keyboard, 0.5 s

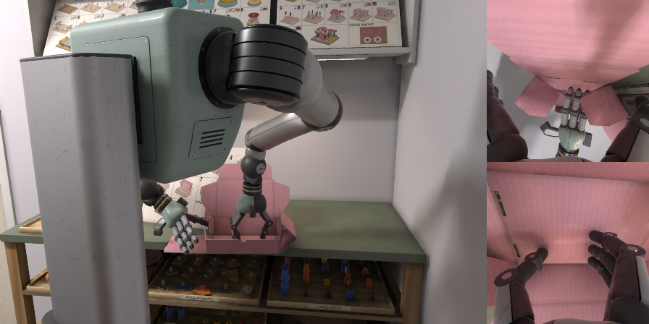R 14 486 1167, -5 99 10, -100 -4 -9, 61, tips 0 -40 144, 23 39 147, 0 39 147, -23 39 147. L -136 480 1145, 75 64 -14, 14 6 99, 126, tips 0 103 125, 23 -102 129, 0 -102 129, -23 -102 129. Base. Camera 508, 0 21 98, 100 2 0

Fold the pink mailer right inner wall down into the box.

R> thumb 0 -1 1 L> d32 r5 s13 i2
